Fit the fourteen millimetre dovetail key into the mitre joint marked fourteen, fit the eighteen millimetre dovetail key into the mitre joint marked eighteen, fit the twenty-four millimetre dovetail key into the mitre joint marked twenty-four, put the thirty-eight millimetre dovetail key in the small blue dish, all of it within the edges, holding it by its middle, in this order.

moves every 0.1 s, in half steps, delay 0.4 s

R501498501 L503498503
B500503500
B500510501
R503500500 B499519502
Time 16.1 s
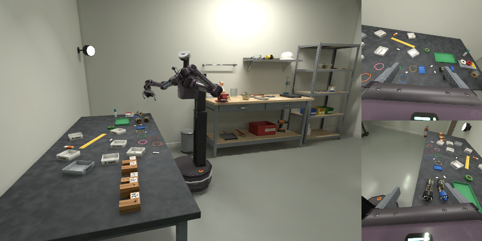C514 R418570773525549416411478461110e445544892 L462530671415551488481492598110e579540686

B498529503
B498538504
B498545504
B497551505
B497556505
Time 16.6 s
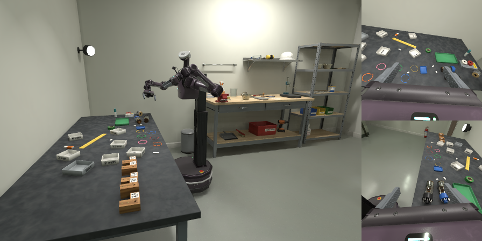C514 R419571766525549416411478460110e447544884 L464529665415551487480492598110e581540679

B497558505
B497559506
B497559506
B497557506
B497553505
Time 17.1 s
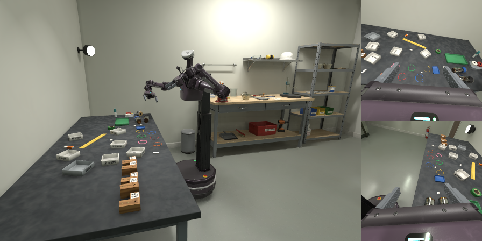C514 R427571735527549417412478459110e452544855 L474529635415551486479492597110e591540653

B498548504
B498542504
B498534504
B499525503
B500515501
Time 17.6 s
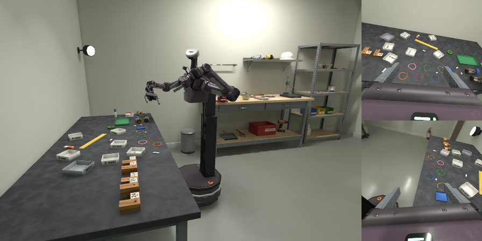C514 R437570703528549418413478457110e459544824 L485530604415551484477491597110e601540625

B500506500
hold
hold
hold
hold
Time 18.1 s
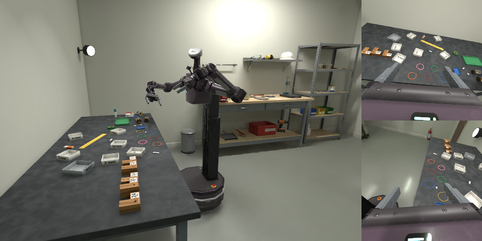C514 R440571691529549418413478456110e462544812 L490530592416551483476491597110e605540613

hold
hold
hold
hold
R497506492500500497500
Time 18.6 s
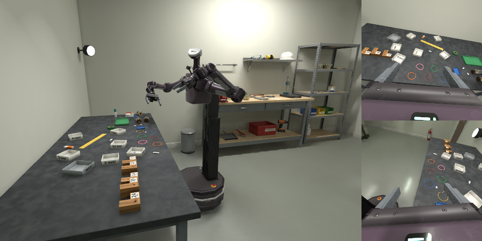C514 R440571691529549418413478456110e462544812 L490530593416551483476492597110e605540614

R494516477501500496483
R489526463501502496500
R485534453501502493466
R482546442501502493500
R478554432501502493463
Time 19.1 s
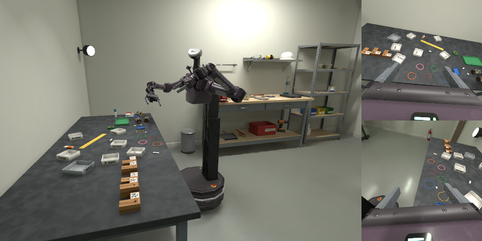C514 R439572689530549418413480456110e460545809 L490529593416551483476492597110e606540614

R476558428503502492500
R476560428503502492474
R478560429501502493500
R478562432501502493479
R478566435501504493500
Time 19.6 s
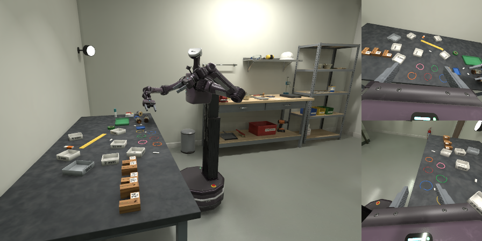C514 R433586672533548419411487457059e452551792 L490530593416551483476492597110e606540614

R479568439503504494500
R483562452503502494500
R487552465501502493500
R493542479501502493500
R497532492501502496500
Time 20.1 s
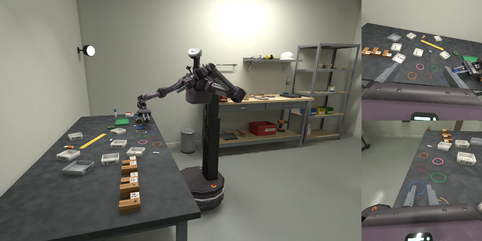C514 R427604653535547419409495458024e449555768 L490530593416551483476492597110e606540614

R499516499
R501504501
hold
hold
hold
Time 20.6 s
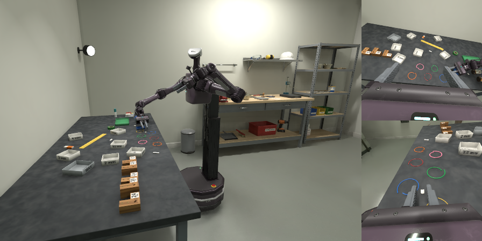C514 R425615647536547419409500459024e450555756 L490530593416551483476492597110e606541614

hold
hold
R503496506
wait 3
R504508496500500500495
R506518492
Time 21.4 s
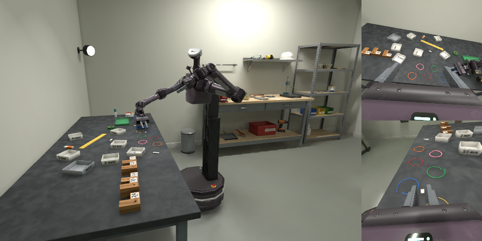C514 R425614647536547419409500459024e450556757 L490530593416551483476492597110e606541614

R506524492
R506524494500498500500
R504518499
R503510500
R503506503
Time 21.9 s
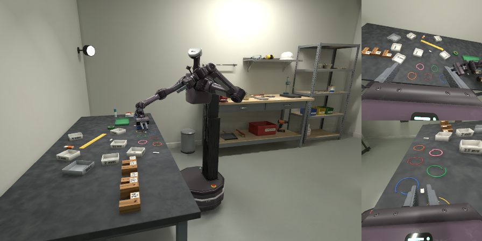C514 R425618645536547419409500459024e451556753 L490530593416551483476492597110e606541614

hold
hold
R501500504
R501498504
hold
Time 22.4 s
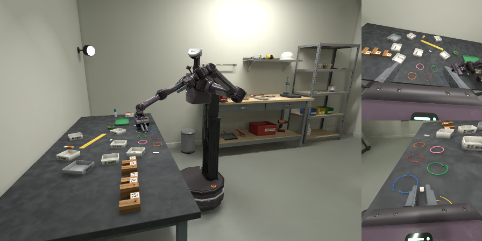C514 R426621645537547420409500458019e451556750 L490530593416551483476492597110e606540614

hold
hold
R503500503499500499481
hold
hold
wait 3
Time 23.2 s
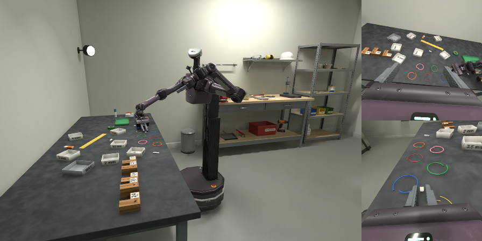C514 R426621645537547420409500458019e451556750 L490529593416551483476492597110e606540614

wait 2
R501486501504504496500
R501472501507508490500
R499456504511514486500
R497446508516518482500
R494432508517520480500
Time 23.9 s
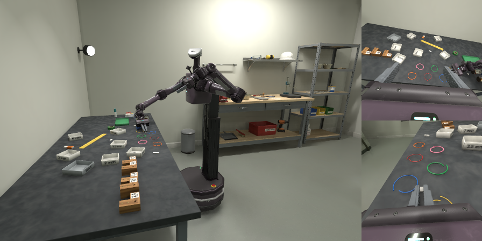C514 R426620645537548420409502459009e451556751 L490530593416551483476492597110e606541614

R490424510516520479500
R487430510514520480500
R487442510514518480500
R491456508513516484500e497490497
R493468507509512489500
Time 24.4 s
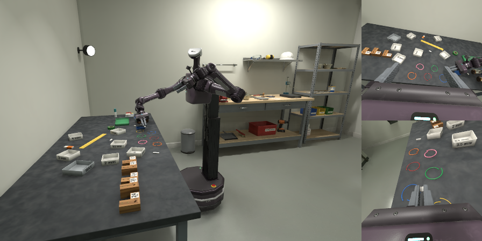C514 R424604646532553421405523477009e449553759 L490529593416551483476492597110e606541614

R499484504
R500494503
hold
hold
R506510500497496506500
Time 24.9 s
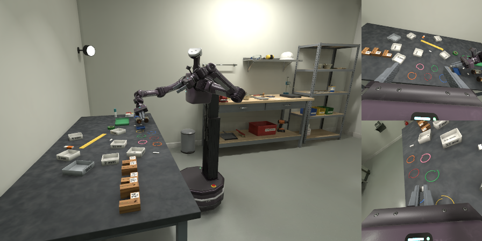C514 R421594647529557423407536492009e447550760 L490530593416551483476492597110e606540614

R508522500493492510500
R511534497489486514500
R513546496484482518500
R514560494483480520500
R514568494484480521500
R513564496484480521500
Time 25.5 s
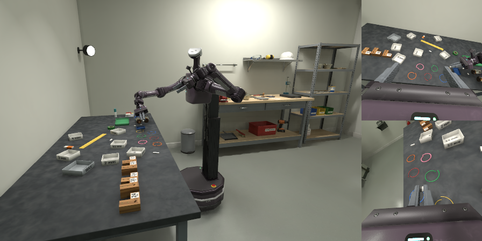C514 R422598647530555422406529484009e448552760 L490529593416551483476492597110e606540614

R511554497483482520500
R507540499486486517500
R504528501490490513500
R503516503
R501510504499498501510
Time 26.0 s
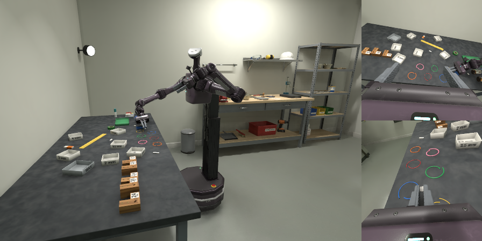C514 R425615645535549420407507463009e451556754 L490530593416551483476492597110e606540614

R503504503499500501509
hold
hold
hold
hold
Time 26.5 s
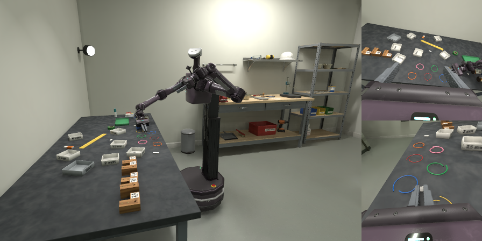C514 R425620645536547420409500459009e452557751 L490530593416551483476492597110e606540614

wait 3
R501500504500502497482
hold
R503500503500500500500
hold
hold
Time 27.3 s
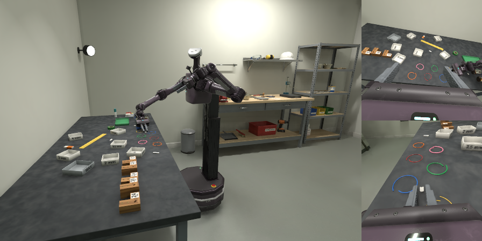C514 R425621645536547420409500459018e452557751 L490530593416551483476492597110e606540614

hold
hold
hold
R503486503503504494500
R501472504507508490500
R499456504511514486500
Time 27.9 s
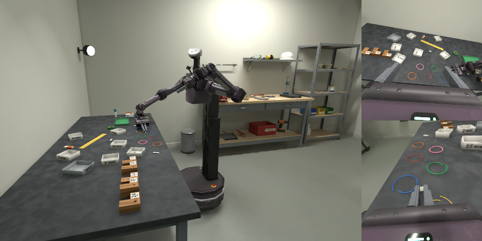C514 R425621645536547420409501459009e452557751 L490530593416551483476492597110e606540614

R497444506516518482500
R491432508517520480500
R489422508516520479500
R487428510514520480500
R489442511514518480500
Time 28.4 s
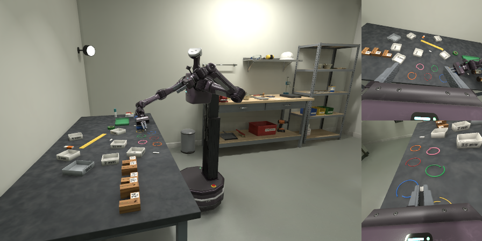C514 R425612645533551420406514469009e450556756 L490530593416551483476492597110e606540614

R491456508511516483500
R493468507507512490500e497496497
R497484506504506496500
hold
hold
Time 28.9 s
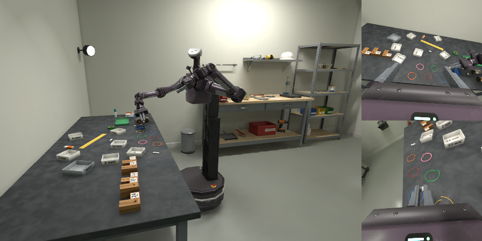C514 R421596647529556422406534490009e448551761 L490530593416551483476492597110e606540614

hold
hold
B499502499
B499505498
B498508497
B497511497
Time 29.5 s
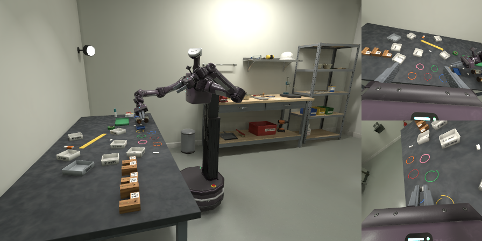C514 R421594647528557422407536493009e448551761 L490530593416551483476492597110e606540614

B496514496
B496516495
B495518494
B494521493
B493523492
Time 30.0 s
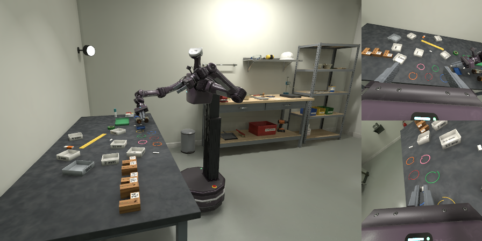C514 R422594645527557422407536494009e451551757 L491530589415551484477492597110e607540609

B493526491
B492529491
B492531490
B491533489
B491535488
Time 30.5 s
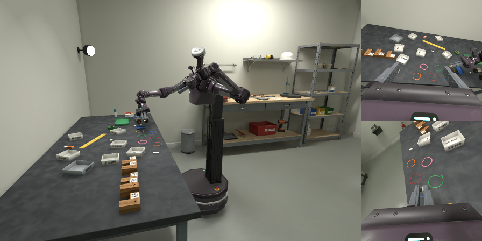C514 R427594638525557421407536497009e458551749 L493529580415551487480492598110e610540597

B490538488
B489540487
B489542486
B489544485
B488546485
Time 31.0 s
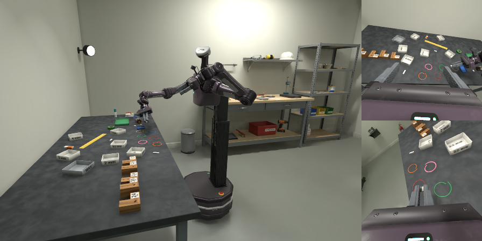C514 R433594626521557420407536501009e469551736 L497529566414551490484492598110e614540577

B487547484
B487549484
B487552483
B486553482
B486554482
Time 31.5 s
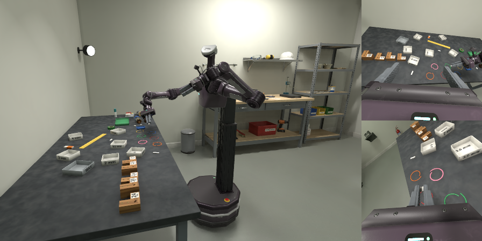C514 R440594610517557419407536506009e483551719 L501530546414551495489492599110e619540551

B485556482
B485558481
B485558481
B485560480
B484561480
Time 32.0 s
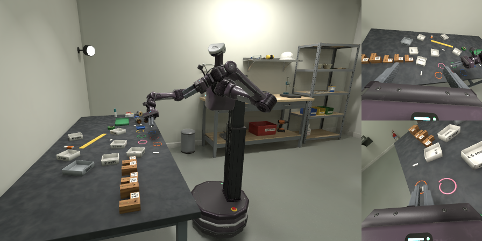C514 R448594591511557418407536512009e497551696 L504529523414551501496492600110e622540520

B484561480
B484562480
B484563479
B483564478
B483564478
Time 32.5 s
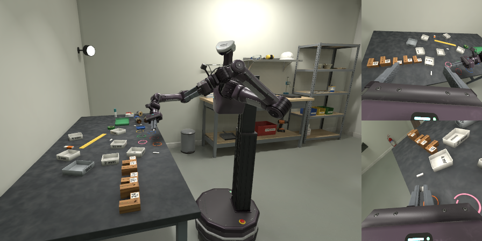C514 R455594569505557418409536519009e512551670 L505530497414551508504492600110e623540485

B483565479
B483565479
B484565479
B484565478
B483565478
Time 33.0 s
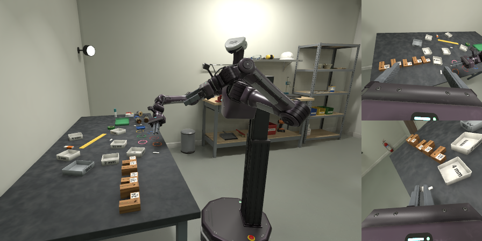C514 R460594545498557418411536527009e526551641 L505529469415551515512492599110e621540447

B483565478
B483565479
B483564479
B483564479
B484564479
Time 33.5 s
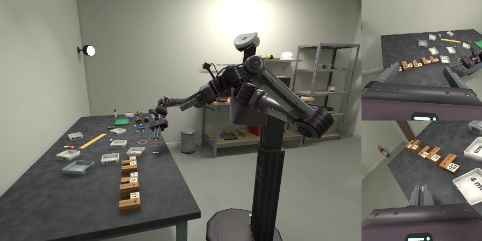C514 R464594520491557418413536534009e537551610 L502530441417551522520492598110e615540409

B484562479
B484561480
B484561480
B485560480
B485559480
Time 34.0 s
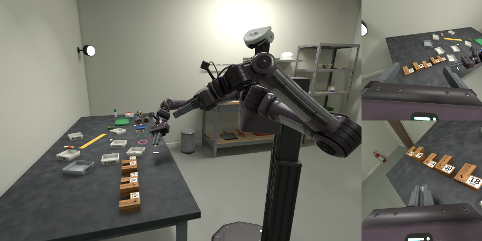C514 R465594495485557419416536541009e546551579 L497530413419551528528492596110e607540373

B485558481
B485556482
B486555482
B486553482
B486551483
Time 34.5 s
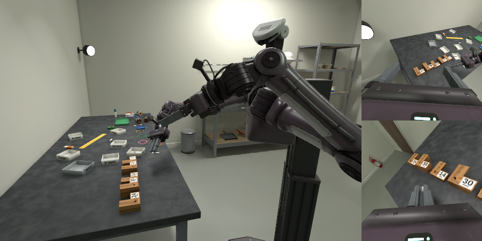C514 R465594472478557421420536547009e551551550 L490530388421551534535492593110e597540339

B487550484
B488548484
B488546484
B488544485
B488542486
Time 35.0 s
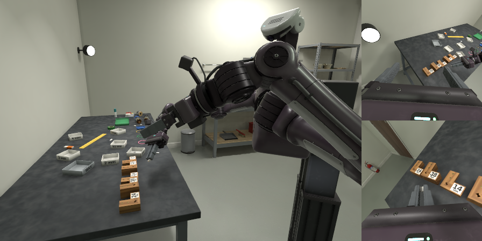C514 R463594452473557422423536553009e555551524 L483529366424551540541492591110e586540311

B489541487
B490538488
B491535488
B491533489
B491532490
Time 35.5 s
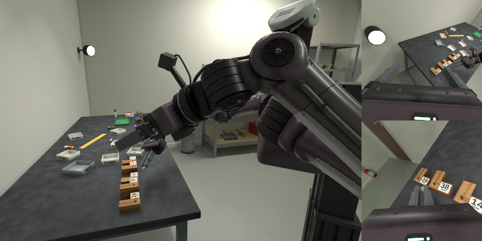C514 R460594436469557424426536557009e556551502 L475529349426551544546492588110e576540287

B492529490
B493526491
B494524492
B494521493
B495519494
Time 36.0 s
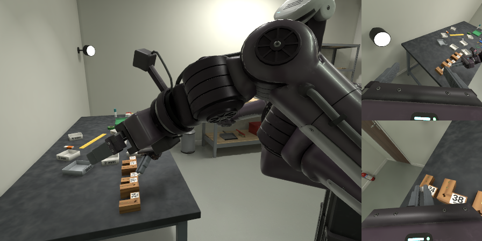C514 R458594423466557425428536560009e556551485 L469530336428551547550492586110e567540270

B496516495
B496514495
B497511496
B498508497
B499505498
